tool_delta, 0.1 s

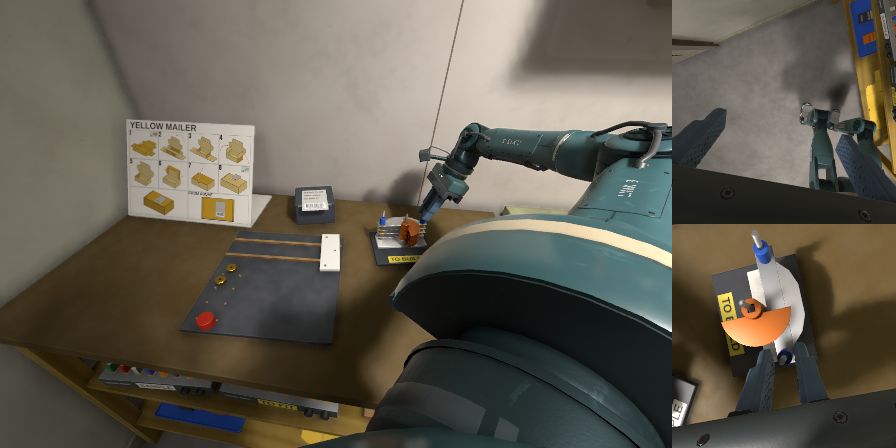R 237 398 579, -37 93 -2, -5 0 100, 21. L -559 141 -150, 0 100 0, 67 0 74, 110. Base. Head -48 37. Camera 499, 0 60 80, 100 0 0

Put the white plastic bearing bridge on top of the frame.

R522498469500500499540 L500500500 B500500500
